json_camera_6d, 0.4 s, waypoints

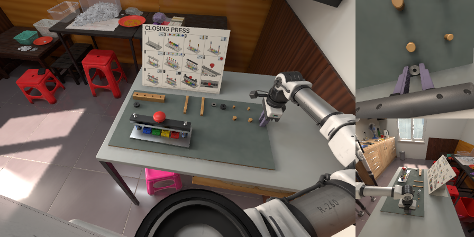R 377 14 746, 0 63 78, 19 -77 61, 22. Base. Camera 1414, 0 -63 -78
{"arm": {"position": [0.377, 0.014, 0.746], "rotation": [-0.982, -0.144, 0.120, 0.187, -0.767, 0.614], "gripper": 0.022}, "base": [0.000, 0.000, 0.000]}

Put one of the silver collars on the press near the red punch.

{"arm": {"position": [0.327, -0.009, 0.701], "rotation": [-0.982, -0.145, 0.120, 0.188, -0.767, 0.613], "gripper": 0.012}, "base": [0.000, 0.000, 0.000]}
